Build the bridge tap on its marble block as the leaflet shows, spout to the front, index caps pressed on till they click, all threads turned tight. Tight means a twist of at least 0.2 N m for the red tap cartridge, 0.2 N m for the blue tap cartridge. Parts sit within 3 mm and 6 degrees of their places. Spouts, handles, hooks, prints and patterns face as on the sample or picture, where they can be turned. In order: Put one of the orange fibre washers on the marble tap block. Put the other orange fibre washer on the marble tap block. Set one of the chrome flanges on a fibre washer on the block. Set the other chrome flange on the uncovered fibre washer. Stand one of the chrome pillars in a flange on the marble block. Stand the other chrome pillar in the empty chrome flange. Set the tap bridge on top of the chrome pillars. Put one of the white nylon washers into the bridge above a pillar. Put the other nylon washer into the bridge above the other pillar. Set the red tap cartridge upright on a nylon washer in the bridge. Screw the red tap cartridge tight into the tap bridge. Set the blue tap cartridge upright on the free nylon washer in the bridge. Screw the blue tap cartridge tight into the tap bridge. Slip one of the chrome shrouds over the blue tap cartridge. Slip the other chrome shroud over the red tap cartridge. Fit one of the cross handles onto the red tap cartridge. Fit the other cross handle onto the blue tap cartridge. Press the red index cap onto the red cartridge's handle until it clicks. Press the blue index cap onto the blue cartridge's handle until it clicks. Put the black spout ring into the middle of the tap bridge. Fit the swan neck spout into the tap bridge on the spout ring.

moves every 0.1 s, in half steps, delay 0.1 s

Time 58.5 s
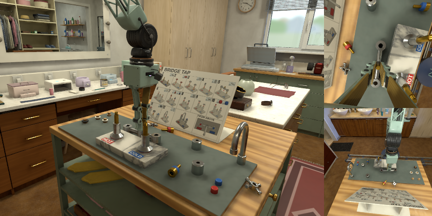C518 R481580452500600500444500417015e420412395

R494386480500502500500
R487392458499504501500
R478416430499508501500
R471438412499510501500
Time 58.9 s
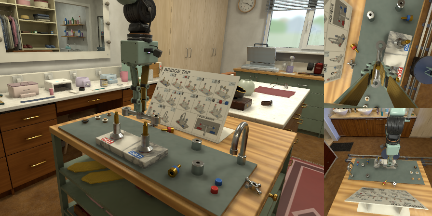C518 R480559448501600501443501418015e413397387

R471460412500508503500
R477474426497508503500
R486496451
R491508475494502503500
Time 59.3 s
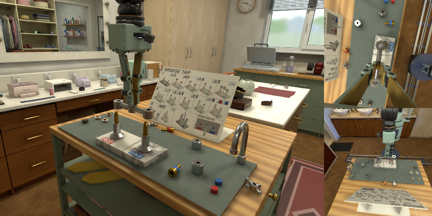C518 R474549430501600502438503422015e408383374

R497508492
hold
hold
hold
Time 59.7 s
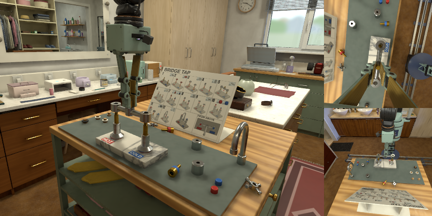C518 R473550427500600500437500422015e408383373

hold
R499506499
R500514497
R501518499
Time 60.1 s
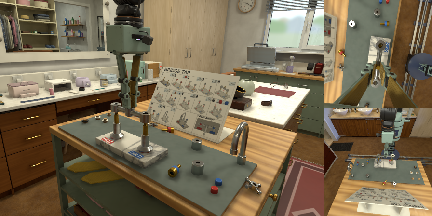C518 R473551427500600500437500422015e408384373

R500514500
R500510500
R500506500
R500504500
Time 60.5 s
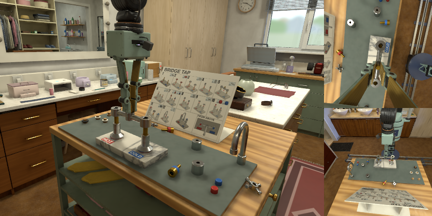C518 R473555427500600500437500422015e410385375

hold
R500500500
hold
hold
hold
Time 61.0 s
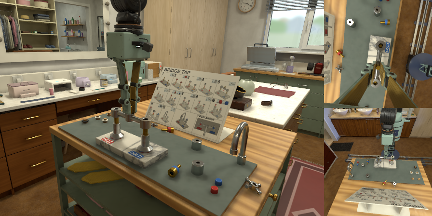C518 R473556427500600500437500422015e410386375

R500510500
R500522500
R500530500
R499524499
R499516499
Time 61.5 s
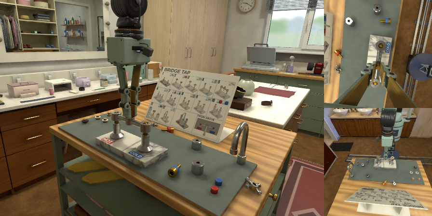C518 R473560427500600500437500422015e412388376

R500512500500500500513
hold
hold
hold
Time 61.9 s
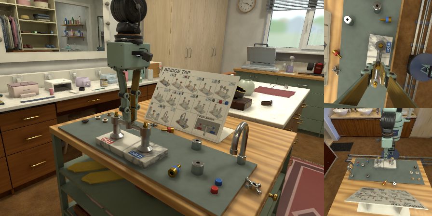C518 R473563427500600500437500422019e413390377

hold
hold
R499484499
R497464503500498500514
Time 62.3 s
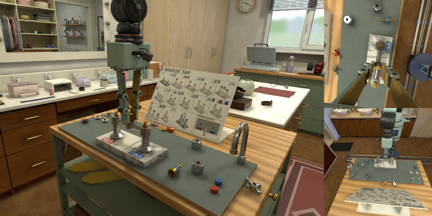C518 R473563427500600500437500422028e413390377

R485440522500488500500
R470428546500478500500
R452442571500466500500
R440462587499460501500
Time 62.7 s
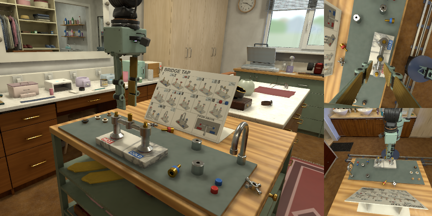C518 R470552431500600500443501418042e407384376

R435488598499458501500
R432496601499458501500
R431498600501458501500
R432502601501458501500
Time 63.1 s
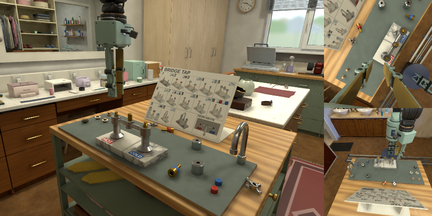C518 R455546453500600499474499403042e397384386

R434510600501458501500
R435518598503456503500
R436536594504456501500
R440552587504456501500
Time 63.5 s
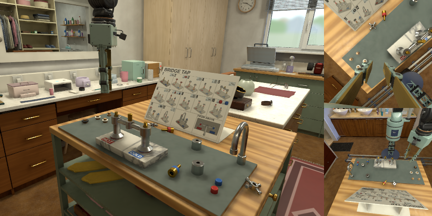C518 R441549474500600498506498400042e389389398

R447570579504456501500
R454584572504456501500
R457592563504458501500
R459592558503462500500
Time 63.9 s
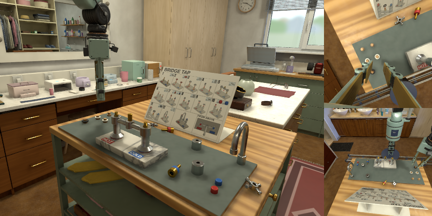C518 R429564490500600499538499407042e385400412

R467582549503468500500
R476570537504476501500
R488548522504486501500
R496532510506492500500
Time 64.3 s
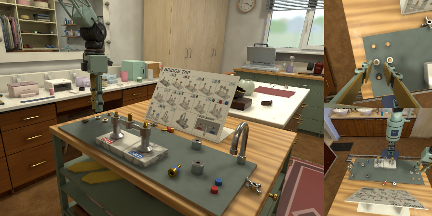C518 R423580500500600498557499418042e384414424

R499514504
R499506499503500500500
hold
hold
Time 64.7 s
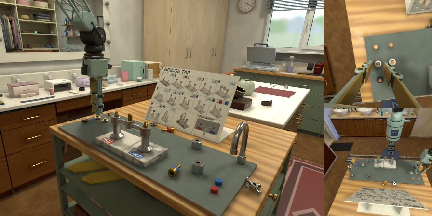C518 R422583501500600500558500419042e384416425

R501512501
R501522501
R500528500
R500522500
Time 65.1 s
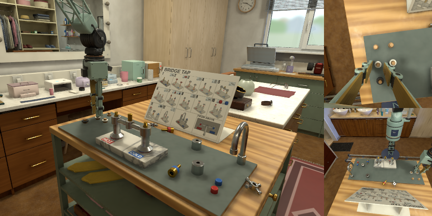C518 R422586501500600500558500419042e384417426

R500516500
R500512500
hold
hold
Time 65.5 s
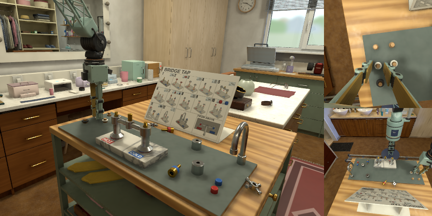C518 R422589501500600500558500419042e385420427

R500500500500500500474
hold
hold
hold
hold
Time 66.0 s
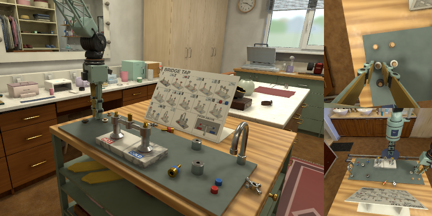C518 R422589501500600500558500419026e385420427

hold
hold
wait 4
R500480500
R503458497
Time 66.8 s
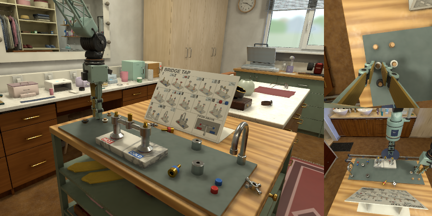C518 R422589501500600500558500419026e385420427

R513430474500496500500
R528418450499494501500
R546428419499492501500
R557450402497488503500
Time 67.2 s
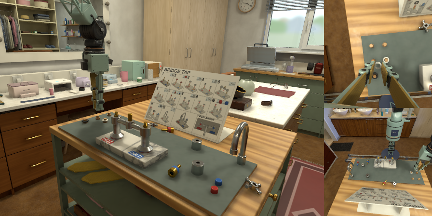C518 R426574494500600501561501421026e385410420

R563464392496488502500
R565462391496488502500
R565462391496486499500
R563464389496486499500
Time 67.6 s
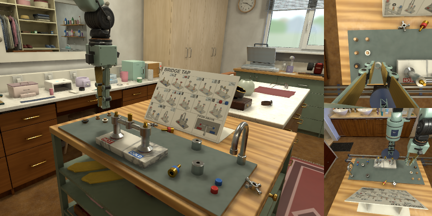C518 R440566471500600502568502427026e392397405

R562462391496488499500
R562464394496488499500
R557474405496488502500
R547484421496490502500
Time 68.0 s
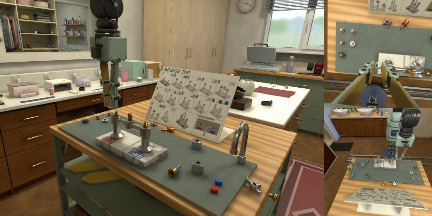C518 R453558449500600502575501433026e398388390

R532498445496494499500
R518508470496496499500
R507508490
hold
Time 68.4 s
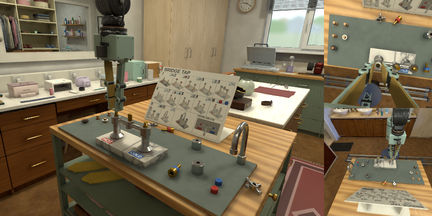C518 R459558439499600501577501437026e403385382

R501500501
hold
hold
hold
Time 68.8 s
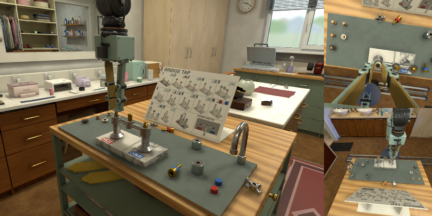C518 R459558439500600500578500437026e403386383

R499508499
R499514499
R500518500501500499500
R500516500
R500514500
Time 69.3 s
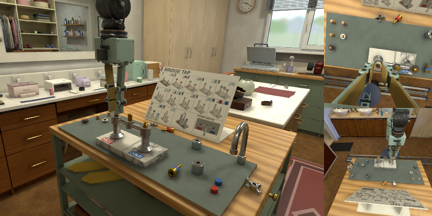C518 R459560439500600500578500437026e404387384

R500510500
R500508500
R500506500
R500504500
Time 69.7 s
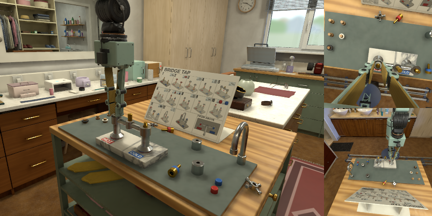C518 R459563439500600500578500437026e405388384

R500502500500500500514
R500502500
hold
hold
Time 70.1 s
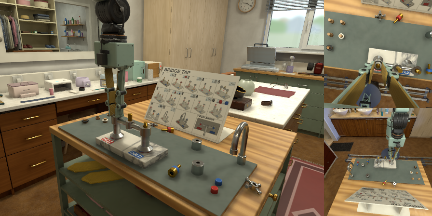C518 R459563439500600500578500437026e405389385

hold
hold
hold
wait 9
R500482500
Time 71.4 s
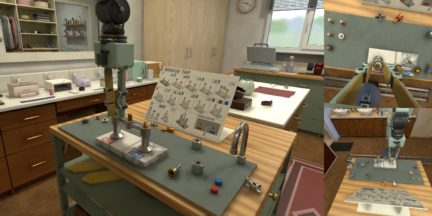C518 R459563439500600500578500437040e405389385

R497466506500500500503
R484458532
R471466563
R459480590
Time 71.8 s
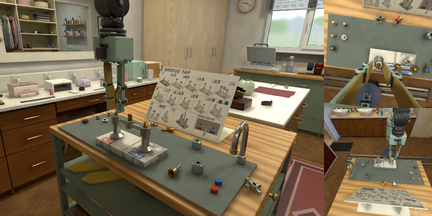C518 R458558441500600501577500437040e402386384

R452494603
R449508612
R448518610
R452534603
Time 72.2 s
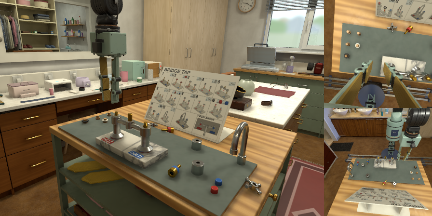C518 R448556462500600499577499437043e395390395

R456556596
R463578583
R468586569
R476584552
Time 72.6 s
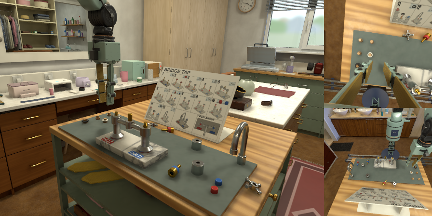C518 R438566482500600498577499437043e391402410

R483572539
R489550523
R496532510
R500516503
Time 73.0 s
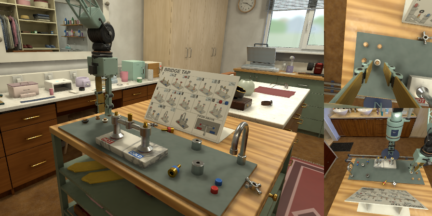C518 R434581491500600499577499437043e391413420

hold
hold
hold
R501510499
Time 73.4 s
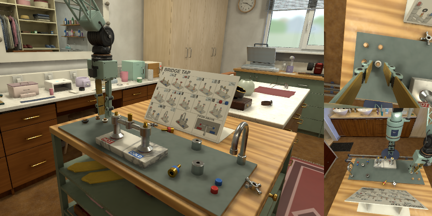C518 R434583491500600500578500437043e391414420

R501522499
R500528500
R500524500
R500516500
